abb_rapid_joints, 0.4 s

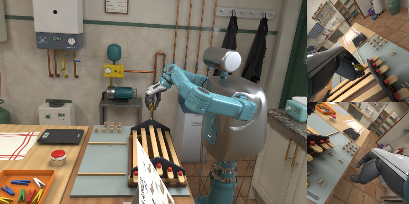R joints 113 55 -82 134 70 -88 87, 459 -172 1026, 1 13 -99, 100 -9 0, 17, tips 15 24 125, 15 70 126, 6 43 74. L joints 116 24 -80 110 72 -95 81, 503 45 1071, 0 -1 -100, -100 5 0, 6, tips 15 -33 124, 15 -63 125, 7 -45 63. Torso joints 233. Base. Camera 739 1298 1516, -18 -93 -31, -98 17 6
T_ROB_R: MoveAbsJ [112.8,54.6,-82.5,134.3,70.3,-87.8,87.3], vmax, fine, tool0;
T_ROB_R: g_MoveTo 17.3;
T_ROB_R: Set_thumb [14.9,24.1,124.7];
T_ROB_R: Set_index [14.9,69.5,125.9];
T_ROB_R: Set_middle [6.5,43.2,74.1];
T_ROB_L: MoveAbsJ [116.3,24.4,-80.5,110.0,71.6,-94.7,80.6], vmax, fine, tool0;
T_ROB_L: g_MoveTo 6.1;
T_ROB_L: Set_thumb [15.4,-32.9,123.7];
T_ROB_L: Set_index [15.2,-63.0,124.8];
T_ROB_L: Set_middle [6.9,-44.9,62.8];
Set_torso [232.5];
Set_base [0.0,0.0,0.0];

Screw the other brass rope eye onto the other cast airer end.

T_ROB_R: MoveAbsJ [111.0,34.1,-88.9,138.5,64.3,-98.0,108.1], vmax, fine, tool0;
T_ROB_R: Set_thumb [15.0,23.8,124.7];
T_ROB_R: Set_index [14.7,69.9,125.9];
T_ROB_R: Set_middle [6.5,43.2,74.2];
T_ROB_L: MoveAbsJ [117.5,38.4,-78.7,116.4,73.9,-101.0,83.4], vmax, fine, tool0;
T_ROB_L: g_MoveTo 0.0;
T_ROB_L: Set_thumb [16.4,-46.5,119.1];
T_ROB_L: Set_index [17.2,-49.2,120.3];
T_ROB_L: Set_middle [6.9,-44.5,63.1];
Set_torso [230.9];
Set_base [0.1,-0.1,0.0];
